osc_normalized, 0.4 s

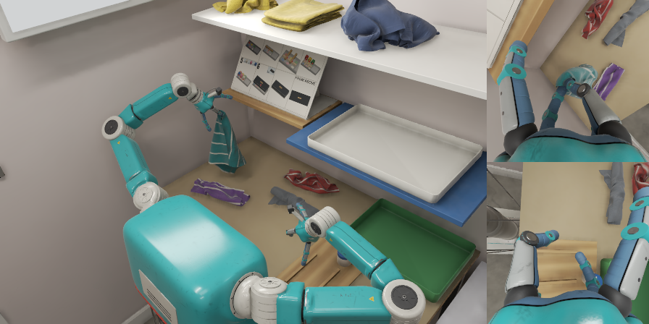R 364 -114 161, 17 59 -79, 81 -54 -23, 40, tips 0 -27 123, 96 0 108, 0 27 124, -96 0 109. L 485 404 381, 63 -13 -77, -13 -99 6, 0, tips 0 2 125, 76 0 122, 0 -9 125, -75 0 122. Base. Camera -340 -722 1153, 51 62 -59, 73 -68 -8

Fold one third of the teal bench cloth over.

[-0.009, 0.024, 0.044, 0.162, -0.112, 0.129, 0.36, 0.000, 0.000, 0.000, 0.000, 0.000, 0.000, 0.000, 0.000, 0.000, 0.000, 0.000, 0.000, -0.071, -0.121, 0.391, -0.134, -0.008, 0.000, 1.00, 0.000, 0.000, 0.000, 0.000, 0.000, 0.000, 0.000, 0.000, 0.000, 0.000, 0.000, 0.000, 0.000, 0.000, 0.000]
